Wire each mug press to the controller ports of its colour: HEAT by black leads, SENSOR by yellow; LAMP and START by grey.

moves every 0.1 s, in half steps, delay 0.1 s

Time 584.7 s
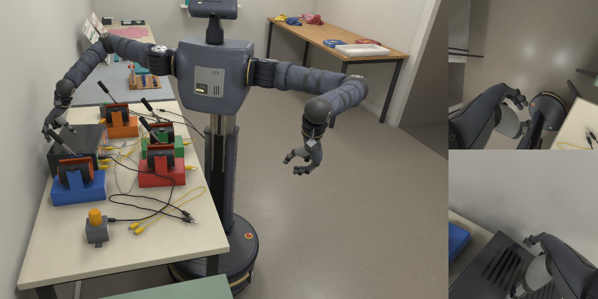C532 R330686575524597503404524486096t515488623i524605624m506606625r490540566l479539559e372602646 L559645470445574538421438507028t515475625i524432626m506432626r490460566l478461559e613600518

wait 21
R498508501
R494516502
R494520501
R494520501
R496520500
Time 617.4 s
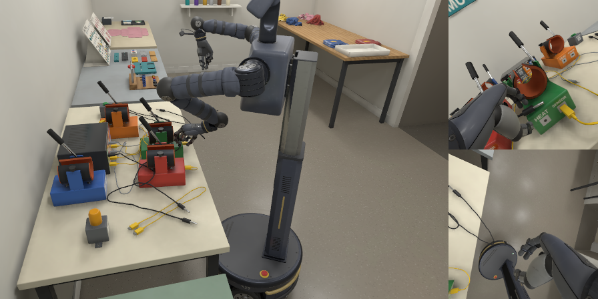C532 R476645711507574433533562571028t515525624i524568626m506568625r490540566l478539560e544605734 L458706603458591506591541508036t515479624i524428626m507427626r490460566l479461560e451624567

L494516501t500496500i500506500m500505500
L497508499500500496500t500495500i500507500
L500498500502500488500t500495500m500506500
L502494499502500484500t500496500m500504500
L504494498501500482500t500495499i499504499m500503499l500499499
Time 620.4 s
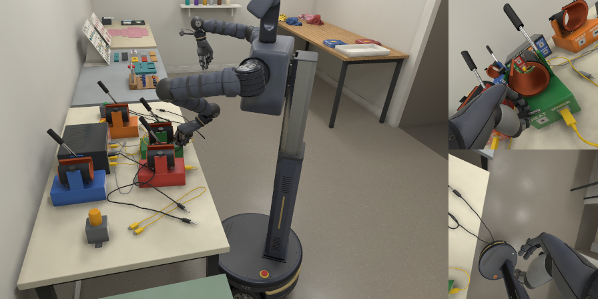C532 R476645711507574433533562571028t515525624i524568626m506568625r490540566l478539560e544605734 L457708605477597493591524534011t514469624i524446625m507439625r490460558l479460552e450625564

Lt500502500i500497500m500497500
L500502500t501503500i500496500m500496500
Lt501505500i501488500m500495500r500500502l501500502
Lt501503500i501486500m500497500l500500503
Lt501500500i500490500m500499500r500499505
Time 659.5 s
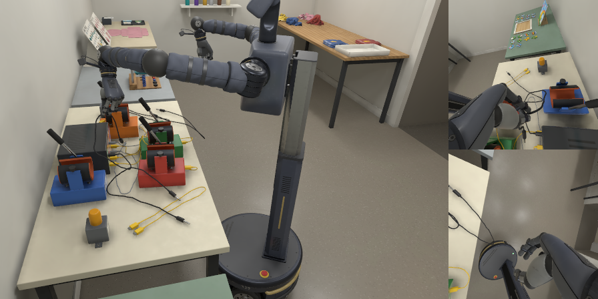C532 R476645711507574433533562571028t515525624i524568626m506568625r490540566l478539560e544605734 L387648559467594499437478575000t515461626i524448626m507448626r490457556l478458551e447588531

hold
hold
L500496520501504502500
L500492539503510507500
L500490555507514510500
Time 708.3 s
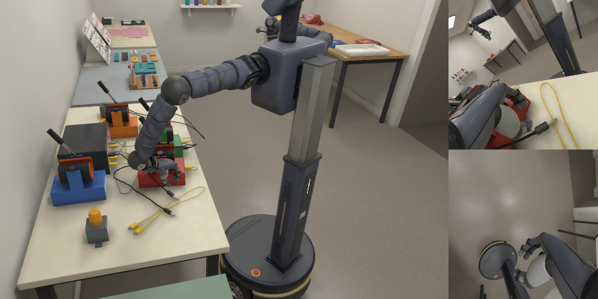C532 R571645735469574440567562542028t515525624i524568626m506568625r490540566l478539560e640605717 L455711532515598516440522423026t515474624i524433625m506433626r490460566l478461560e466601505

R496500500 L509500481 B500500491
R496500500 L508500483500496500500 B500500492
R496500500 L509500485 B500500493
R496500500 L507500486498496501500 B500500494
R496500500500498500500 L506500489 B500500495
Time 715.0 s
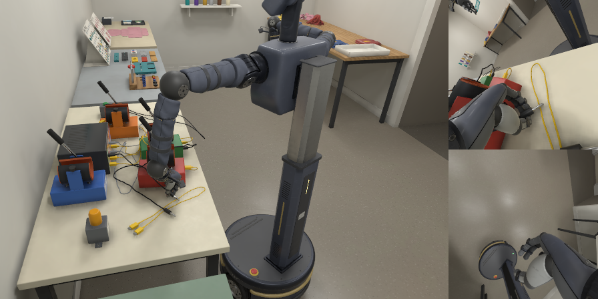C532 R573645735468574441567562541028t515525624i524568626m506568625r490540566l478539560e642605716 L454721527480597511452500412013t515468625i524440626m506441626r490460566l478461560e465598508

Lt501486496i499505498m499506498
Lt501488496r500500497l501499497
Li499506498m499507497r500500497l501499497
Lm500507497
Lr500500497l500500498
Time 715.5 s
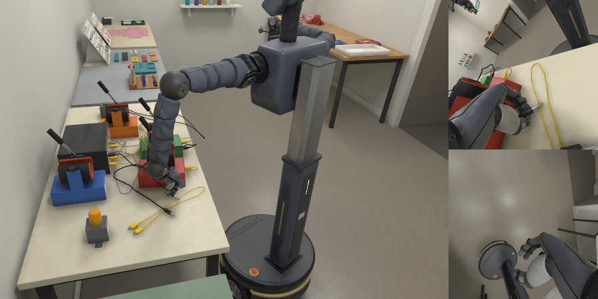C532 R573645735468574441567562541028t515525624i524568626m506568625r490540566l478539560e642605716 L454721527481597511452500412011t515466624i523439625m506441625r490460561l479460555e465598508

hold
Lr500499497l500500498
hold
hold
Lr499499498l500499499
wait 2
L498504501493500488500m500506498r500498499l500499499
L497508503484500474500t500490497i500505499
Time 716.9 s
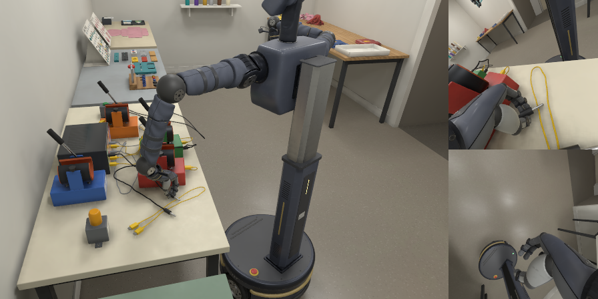C532 R573645735468574441567562541028t515525624i524568626m506568625r490540566l478539560e642605716 L453724527505600498452500412011t515466625i524440625m507441625r490457556l478458551e462602511

L500504500
hold
hold
hold
Lt502485495i499507497m499507497r500500501
Lt503478492i498510496m499511495
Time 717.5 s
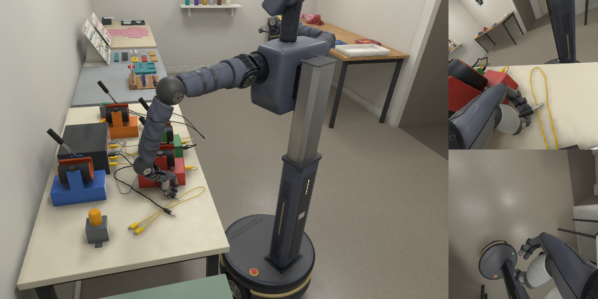C532 R574645735468574441567562541028t515525624i524568626m506568625r490540566l478539560e642605716 L453724527510599495452500412011t515466624i524439626m507441625r490457556l478458551e461604512

Lt503477491i498511496
hold
Lr500500499
Lm499511495
hold
L499498498500502500500
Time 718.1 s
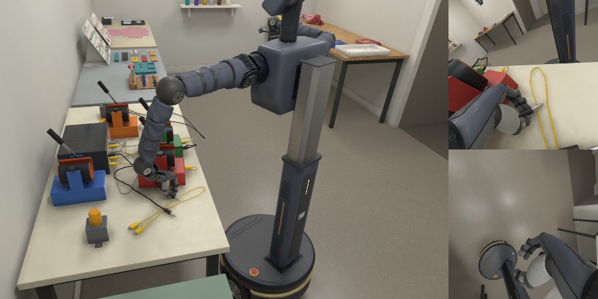C532 R574645735468574441567562541028t515525624i524568626m506568625r490540566l478539560e642605716 L453724527509599495452500412010t515465624i523439625m506441625r490457556l478458551e461604512

L499482492499512503500
L495464485495524504500
L484452479493540505500
L473448479493552505500
L462454482493558505500
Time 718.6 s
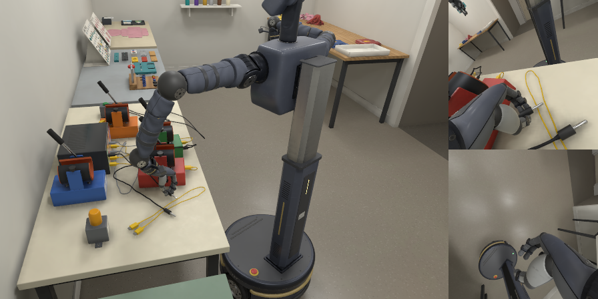C532 R573645735468574441567562541028t515525624i524568626m506568625r490540566l478539560e642605716 L451717523505599490433496426010t515465624i523439625m506441625r490457556l478458551e463599510

L456464484493560503500
L452470486493562503500
L451474487495562504500
L450474491496562506500
L450474495496560506500
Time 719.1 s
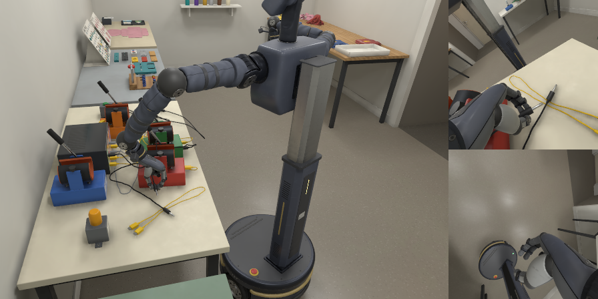C532 R573645735468574441567562541028t515525624i524568626m506568625r490540566l478539560e642605716 L438707519493599486404489474010t515465624i523439625m506441625r490457556l478458551e463596510

L448474501498560505500
L444474507500562504500
L440474513502562506500t502478492
L439474520504560505500
L439476524505560502500
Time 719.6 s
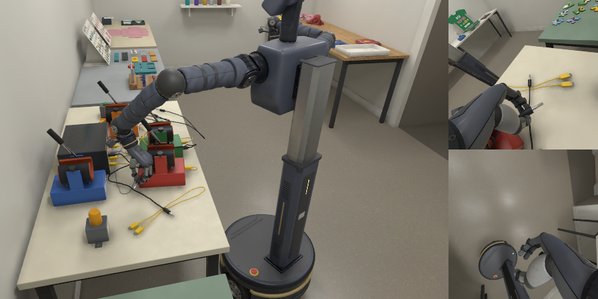C532 R573645735468574441567562541028t515525624i524568626m506568625r490540566l478539560e642605716 L423700521482598494406484530010t515465624i523439625m506441625r490457556l478458551e462597511

L438476529507560501500
L441476534507560501500
L442476538507560501500
L445476548506554499500
L448474555504548498500
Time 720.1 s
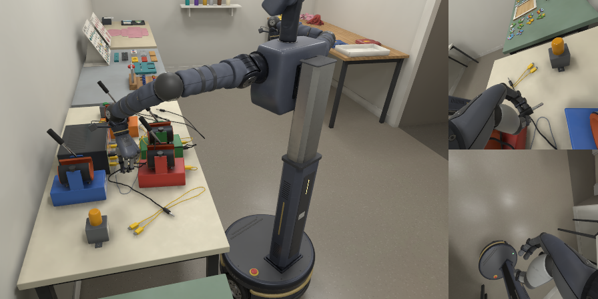C532 R573645735468574441567562541028t515525624i524568626m506568625r490540566l478539560e642605716 L407694530482598511436480574010t515465624i523439625m506441625r490457556l478458551e460601513

L452476565503542497500
L456476569505538496500
L463478575505538496500
L469482579502536495500e473530542
L475488583501522497500
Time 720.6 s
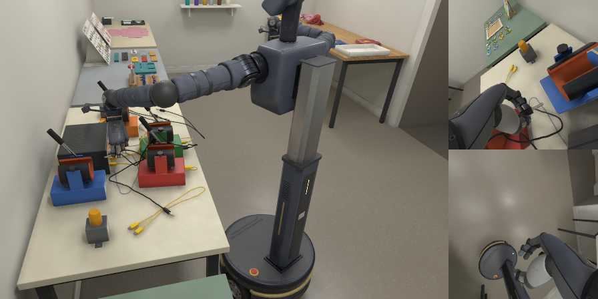C532 R573645735468574441567562541028t515525624i524568626m506568625r490540566l478539560e642605716 L395687551494598520470479593010t515465624i523440625m506441625r490457556l478458551e453612522

L481492587500508500500
L489502585
L496508587
L510520583500500504500
L522530576499500507500
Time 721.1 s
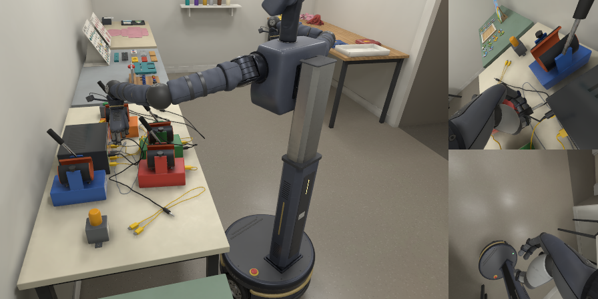C532 R573645735468574441567562541028t515525624i524568626m506568625r490540566l478539560e642605716 L392687572495598520474480594010t515465624i523440625m506441625r490457556l478458551e448619535

L535542561498498510500
L543548549498496512500
L538542533498498510500
L527530521499498507500
L514516511
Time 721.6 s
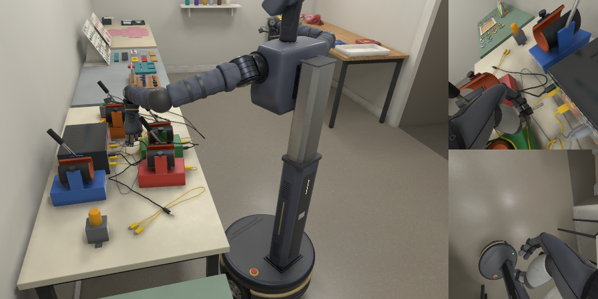C532 R573645735468574441567562541028t515525624i524568626m506568625r490540566l478539560e642605716 L401698586486598517475480595010t515465624i523440625m506441625r490457556l478458551e447625541

hold
L499500498500500500500
hold
hold
hold
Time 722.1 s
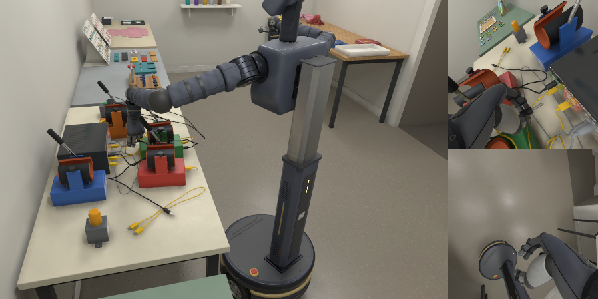C532 R573645735468574441567562541028t515525624i524568626m506568625r490540566l478539560e642605716 L401699587485597517474479594010t515465624i523440625m506441625r490457556l478458551e447626541

hold
hold
hold
hold
hold
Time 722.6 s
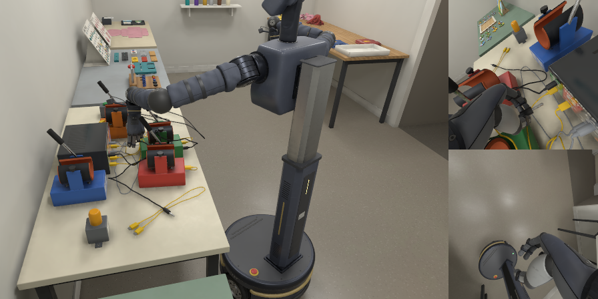C532 R573645735468574441567562541028t515525624i524568626m506568625r490540566l478539560e642605716 L401699587485597517474479594010t515465624i523440625m506441625r490457556l478458551e447626541

hold
L486502497499500503500
L470506496498500505500
L459512496499500507500
L455516498498500510500
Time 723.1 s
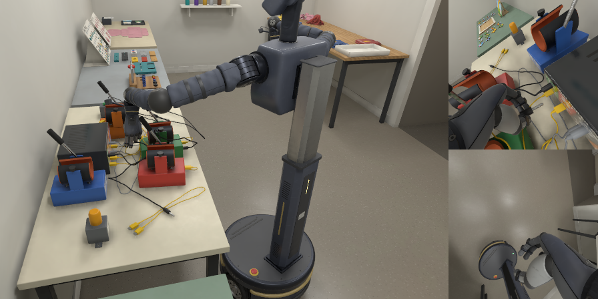C532 R574645735468574441567562541028t515525624i524568626m506568625r490540566l478539560e642605716 L397700586483597516475480595010t515465624i523440625m506441625r490457556l478458551e447627543

L464522507497500512500
L476524515497500514500
L481520512498500512500
L481512506499500507500
L486504502
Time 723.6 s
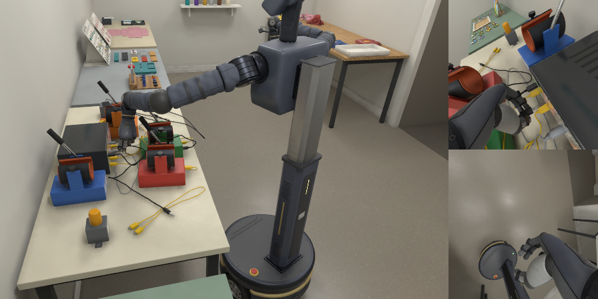C532 R573645735468574441567562541028t515525624i524568626m506568625r490540566l478539560e642605716 L389706588473595514477479595010t515465624i523440625m506441625r490457556l478458551e446630549

L492502501
L490500498
L489500496
L492500497
hold
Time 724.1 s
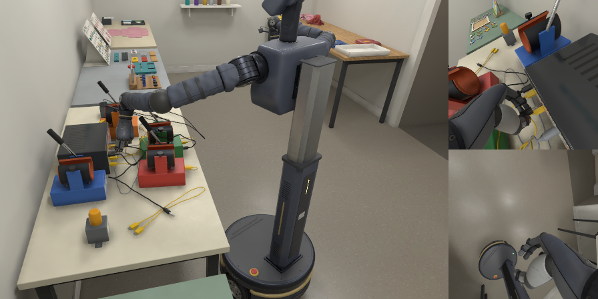C532 R573645735468574441567562541028t515525624i524568626m506568625r490540566l478539560e642605716 L386706587472595514477479595010t515465624i523440625m506441625r490457556l478458551e446631551

hold
hold
L495500498t502475490i498513495m499513495
L488500497t503472488i498515494m499514494
L485500496t503471487m499515493
L485500496
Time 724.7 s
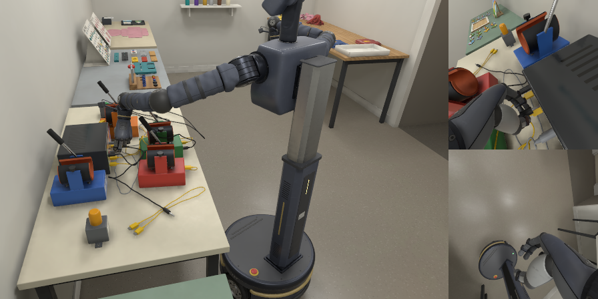C532 R573645735468574441567562541028t515525624i524568626m506568625r490540566l478539560e642605716 L384706587473595514477479595010t514465624i523440625m506441626r490457556l478458551e445631552

L483498496
L481500497499498503500
L480500498499496503500
L479498496
L476498495501498502500
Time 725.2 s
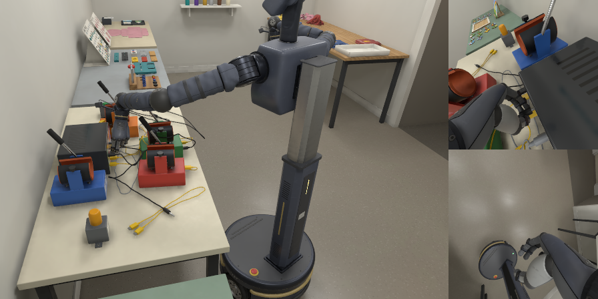C532 R574645735468574441567562541028t515525624i524568626m506568625r490540566l478539560e642605716 L381706586472595513475480595009t513465624i523440625m506441626r490457556l478458551e445631555

L473500494501498502500
L479500496501498502500
Lt506471487
hold
hold
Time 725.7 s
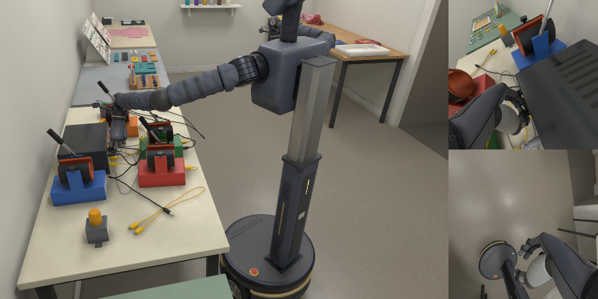C532 R574645735468574441567562541028t515525624i524568626m506568625r490540566l478539560e642605716 L379706586472595513474480594009t513465624i523440625m506441626r490457556l478458551e445632557

hold
L497498499501504502500t505478492i498511496m500512495
L504498500501506502500t502492498i500504499m500504498
L504498500t499501500i500499500m500499500
L505498502500502500500t499502500i500498500m499498500
Lt499503500i500497500m500497500
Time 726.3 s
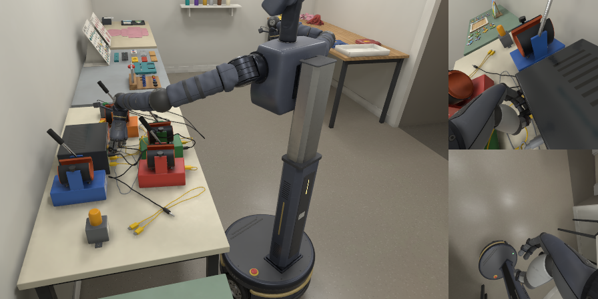C532 R573645735468574441567562541028t515525624i524568626m506568625r490540566l478539560e642605716 L379706586472595514477479595012t514466625i524439625m506440626r490457556l478458551e445631555

L503498501t499503500i500496500m500496500
Lt500506500i500493500m500494500r500502504l500502504
L500498500t501505500i500495500r500501504l500501503
Li500499500m500498499r500502507l501502506
Ll501500503
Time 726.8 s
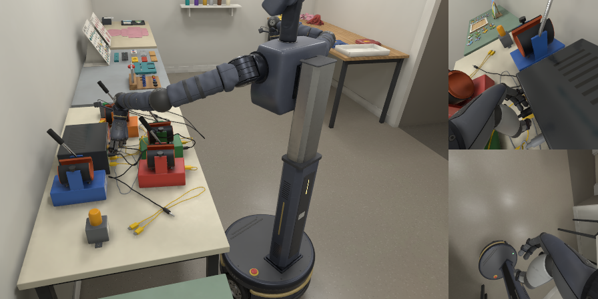C532 R573645735468574441567562541028t515525624i524568626m506568625r490540566l478539560e642605716 L380706586472595514477479595025t513472625i523432625m506433626r490459559l478460554e445631555

Lt501501500r500500503l500500503
Lr500500502l500500502
Lr500500502
hold
Lr500500502l500500501
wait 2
L507478501503500492500
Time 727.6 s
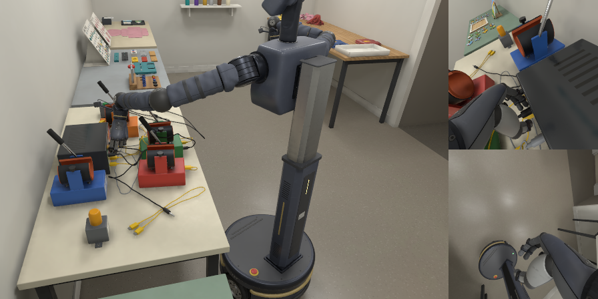C532 R573645735468574441567562541028t515525624i524568626m506568625r490540566l478539560e642605716 L380706586472595514477479595026t515474625i523433625m506433625r490459566l478460559e445631555

L513452499504500483500
L512426488505502476500l501501501
L513414475508502473500
L516422447508502477500
L520444421504500485500
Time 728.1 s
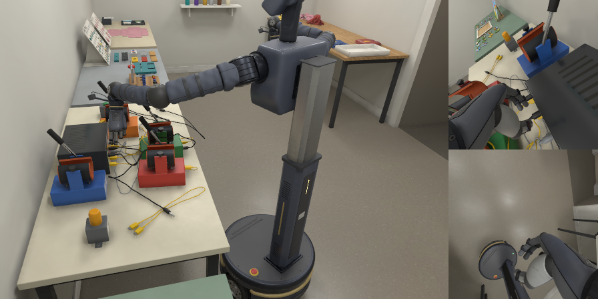C532 R573645735468574441567562541028t515525624i524568626m506568625r490540566l478539560e642605716 L384689583489598519474479594026t515474625i523433625m506433625r490459566l479461560e444623547

L528472403501498493500
L532492399501494497500
L536502397499492498500
L537508399499486498500
L540514402496470500500
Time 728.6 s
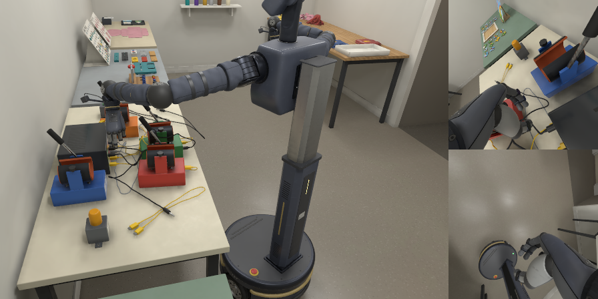C532 R573645735468574441567562541028t515525624i524568626m506568625r490540566l478539560e642605716 L391684559493598520470479593026t515474625i523433625m506433625r490459566l479461560e450615528

L546520404494454501500
L547526408493448499500
L548528409492446497500
L554528418494444496500
L560530428495442498500
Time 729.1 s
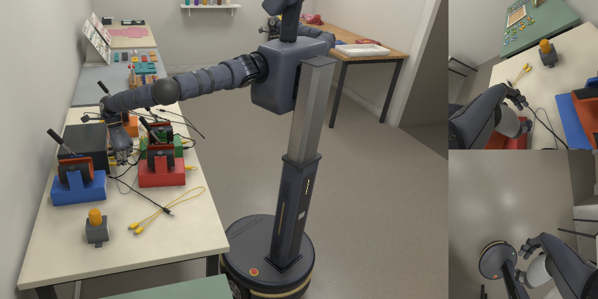C532 R573645735468574441567562541028t515525624i524568626m506568625r490540566l478539560e642605716 L403690533488599510436484575026t515474625i523433625m506433625r490459566l479461560e457606516

L563530444494436496500
L565528459494430496500
L566530467496428495500
L568530471496428495500
L569530472498428494500
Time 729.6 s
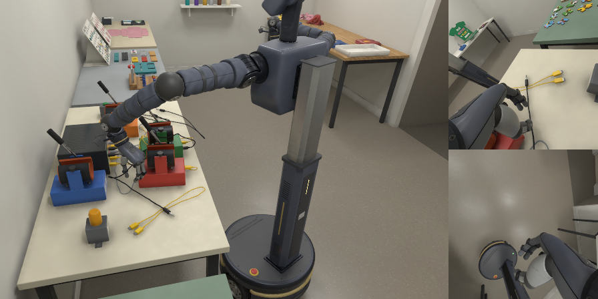C532 R573645735468574441567562541028t515525624i524568626m506568625r490540566l478539560e642605716 L420698518488599497404489525026t515474625i523433625m506433625r490459566l479461560e461600512

L569530472498428494500
L567530473499428494500
L567530473499428494500
L565528474499430494500
L560526476501436493500e509498492
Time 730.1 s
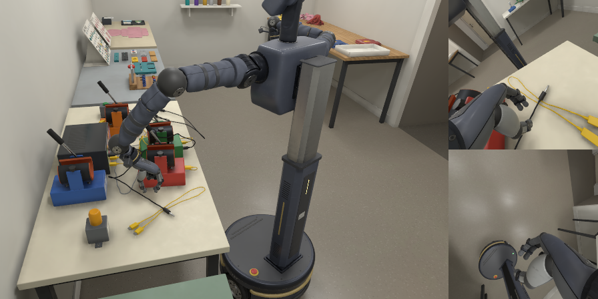C532 R573645735468574441567562541028t515525624i524568626m506568625r490540566l478539560e642605716 L440707510499599489412494453026t515474625i523433625m506433625r490459566l479461560e463596510

L546520480502452495500
L529514487501468497500
L515506494500484500500
hold
hold
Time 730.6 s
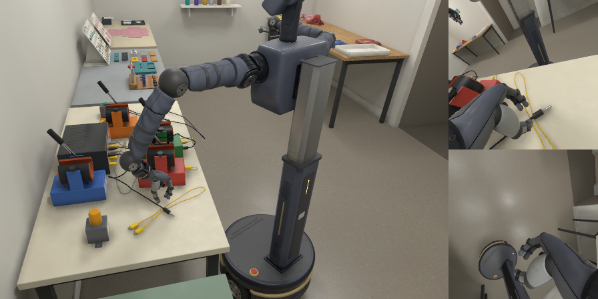C532 R573645735468574441567562541028t515525624i524568626m506568625r490540566l478539560e642605716 L449711506505599490432496427026t515474625i523433625m506433625r490459566l479461560e464596509

hold
hold
L509516496503498497500i500499500m500499500
L516534491505496496500
L515544489503496497500
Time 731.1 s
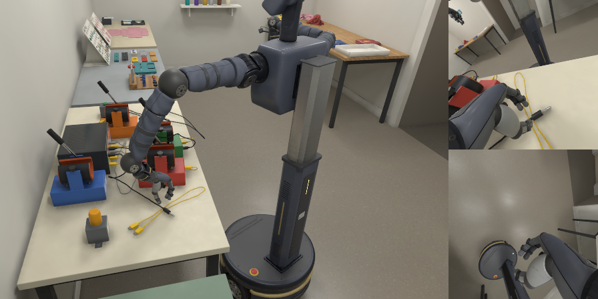C532 R574645735468574441567562541028t515525624i524568626m506568625r490540566l478539560e642605716 L451713505506599491433498426027t515474625i523432625m506432625r490459566l479461560e464597509

L509542492503496497500
L507534497
L504528498
L500522500
L500518500t500495500i500504500m500504500
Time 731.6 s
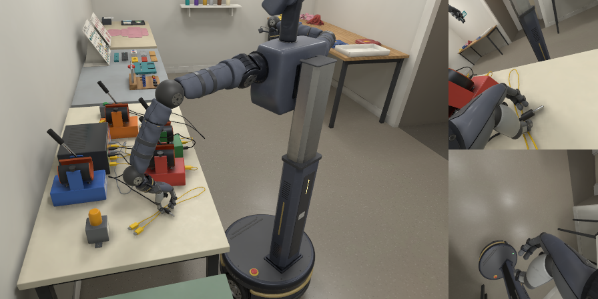C532 R573645735468574441567562541028t515525624i524568626m506568625r490540566l478539560e642605716 L453723504509599493434501424027t515474625i523432625m506432625r490459566l479461560e460607512

L500510500t500494500
L500506500i500504500m500504500
Lt500495500i500505500m500504501
Lt500495500
Lt500495500i500505500m500504501
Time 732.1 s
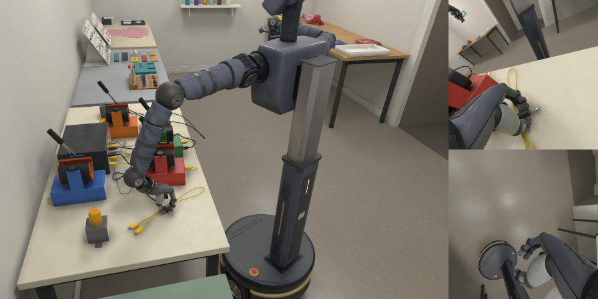C532 R574645735468574441567562541028t515525624i524568626m506568625r490540566l478539560e642605716 L453725504508599494434501425016t515468625i523438625m506437625r490459566l479461560e460610513

Lt500499499i500505500m500499500
Lt500494498i500502499m500502499r500500499l500500499
Lt501485495i499505498m500505498r500500497l500500498
Lt502477492i498508496m500510496l501500497
Lt503477491i498511496m500510496r500500497
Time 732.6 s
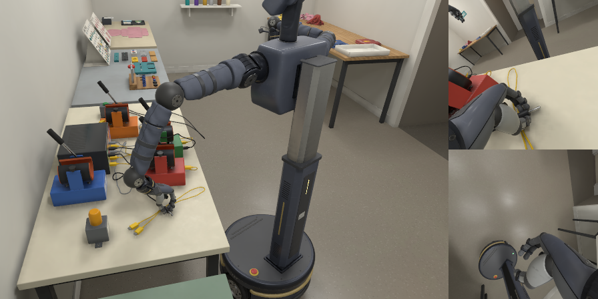C532 R574645735468574441567562541028t515525624i524568626m506568625r490540566l478539560e642605716 L453725504508599494434501425012t515465624i524440625m506438624r490459565l479461559e460610513

Lm499511496r500500497l501499497
Lr500500497
L502500499t503479492r500500497l500500498
L506484508500504500500r500500497l500500498
L512466519500510500500
